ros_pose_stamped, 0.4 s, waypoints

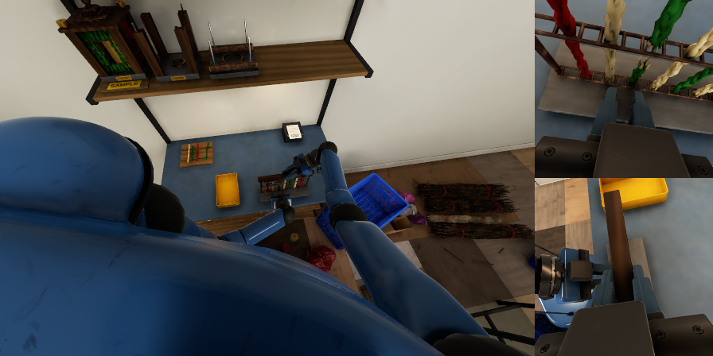R 522 120 181, -38 59 -71, 84 54 0, 24. L 474 136 38, 61 39 -69, 54 -84 0, 20. Base. Camera 88 26 919, 45 20 -87, 41 -91 0
right_pose: {position: {x: 0.5221, y: 0.1203, z: 0.1808}, orientation: {x: -0.444, y: -0.811, z: -0.183, w: 0.335}}
right_gripper: {position: 0.0244}
left_pose: {position: {x: 0.4743, y: 0.1358, z: 0.0383}, orientation: {x: -0.882, y: -0.260, z: -0.377, w: 0.109}}
left_gripper: {position: 0.0199}
base: {forward: 0.0000, left: 0.0000, turn_left: 0.000}

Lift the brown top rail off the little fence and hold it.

right_pose: {position: {x: 0.5229, y: 0.1199, z: 0.1947}, orientation: {x: -0.443, y: -0.810, z: -0.185, w: 0.338}}
right_gripper: {position: 0.0003}
left_pose: {position: {x: 0.4713, y: 0.1394, z: 0.0253}, orientation: {x: -0.886, y: -0.263, z: -0.367, w: 0.106}}
base: {forward: -0.0002, left: -0.0002, turn_left: 0.000}
